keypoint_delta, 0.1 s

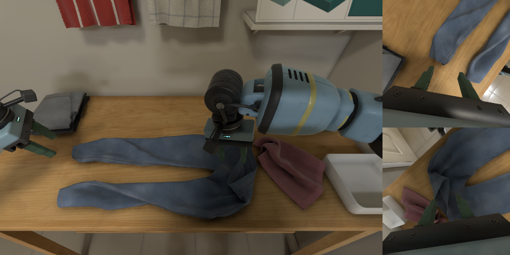R 113 407 294, 23 97 -5, -92 23 31, 46. L -406 401 335, 30 93 20, 41 7 -91, 59. Base. Head 0 45. Camera 520, 0 71 71, 100 0 0

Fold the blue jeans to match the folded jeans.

R477505495514492496515501493 L493505509496500493515496500 B500500500
